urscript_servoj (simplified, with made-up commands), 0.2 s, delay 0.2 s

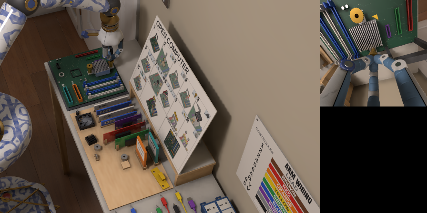R joints -35 49 -23 78 20 57 -33, 582 199 83, 1 0 -100, 75 66 0, 0, tips 0 -7 147, 7 4 147, -6 4 148. Torso joints 522. Base. Camera 121 -1083 1516, 29 55 -78, 91 -40 6
servoj([-0.6066, 0.8500, -0.3969, 1.3583, 0.3522, 0.9971, -0.5833])
rq_move(255)
set_thumb([0.000, -0.007, 0.147])
set_index([0.007, 0.004, 0.147])
set_middle([-0.006, 0.004, 0.148])
set_torso([0.522])
set_base([0.000, 0.000, 0.0000])

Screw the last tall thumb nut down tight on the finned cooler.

servoj([-0.4791, 0.8247, -0.1839, 1.3529, 0.1633, 0.9772, -1.4042])
set_thumb([0.000, -0.003, 0.145])
set_index([0.001, 0.001, 0.144])
set_middle([0.002, -0.001, 0.144])
